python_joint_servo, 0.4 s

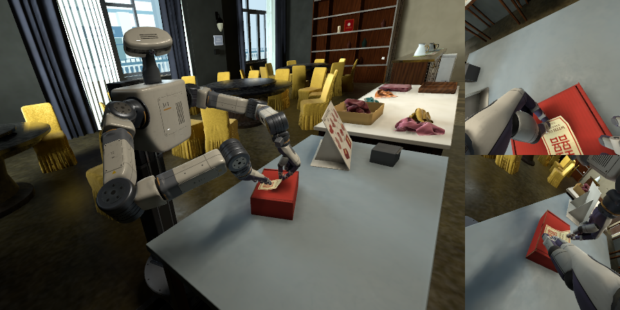R joints 51 43 -49 100 85 -81 -42, 511 -158 131, 0 -8 -100, 7 99 -8, 30, tips 56 104 74, 27 143 97, 4 153 102, -17 145 98, -40 123 85. L joints 75 16 -79 78 59 -92 75, 591 31 126, -37 -6 -93, -89 -26 37, 0, tips 16 -39 124, 17 -49 124, 6 -45 63, -10 -43 56, -22 -41 51. Torso joints 693. Base. Camera 787 -787 597, -41 82 -40, 91 42 -8
right.servo_j([0.891, 0.752, -0.861, 1.738, 1.492, -1.407, -0.728])
right.gripper.move(0.030)
right.move_thumb(0.056, 0.104, 0.074)
right.move_index(0.027, 0.143, 0.097)
right.move_middle(0.004, 0.153, 0.102)
right.move_ring(-0.017, 0.145, 0.098)
right.move_little(-0.040, 0.123, 0.085)
left.servo_j([1.306, 0.277, -1.374, 1.367, 1.030, -1.607, 1.309])
left.gripper.move(0.000)
left.move_thumb(0.016, -0.039, 0.124)
left.move_index(0.017, -0.049, 0.124)
left.move_middle(0.006, -0.045, 0.063)
left.move_ring(-0.010, -0.043, 0.056)
left.move_little(-0.022, -0.041, 0.051)
torso.move(0.693)
base.move(0.000, 0.000, 0.000)

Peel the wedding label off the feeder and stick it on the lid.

right.move_index(0.027, 0.144, 0.097)
right.move_ring(-0.017, 0.144, 0.098)
right.move_little(-0.040, 0.123, 0.086)
left.servo_j([1.309, 0.271, -1.372, 1.348, 1.029, -1.603, 1.298])
left.move_thumb(0.019, -0.054, 0.118)
left.move_index(0.021, -0.032, 0.116)
left.move_little(-0.021, -0.041, 0.052)
